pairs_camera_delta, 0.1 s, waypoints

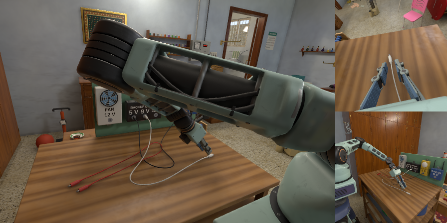R 164 164 786, 49 60 63, 58 31 -75, 26. Base. Camera 470, 6 -94 -33

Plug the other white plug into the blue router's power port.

position x=+2 y=+1 z=+3 rotation rx=+0.0 ry=-0.1 rz=+0.0 | base forward=+0 left=+0 turn_left=+0.0
